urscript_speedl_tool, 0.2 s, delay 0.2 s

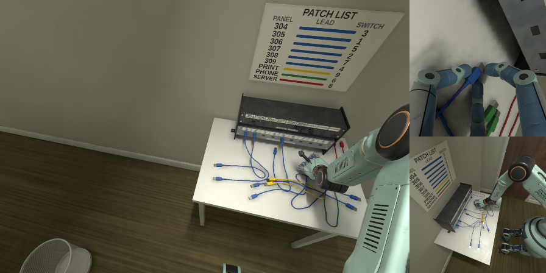R 494 738 423, 26 70 67, 93 -36 1, 23, tips 0 -19 146, 17 10 147, -17 10 146. Base. Camera 758, 0 78 62, 100 0 0

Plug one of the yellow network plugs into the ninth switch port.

speedl(in_tool([-0.003, -0.002, 0.003, 0.00, 0.00, 0.00]), a=5)
rq_move(232)
set_thumb([0.000, 0.013, 0.001])
set_index([-0.011, -0.003, 0.001])
set_middle([0.009, -0.005, 0.005])
set_base([0.000, 0.000, 0.00])
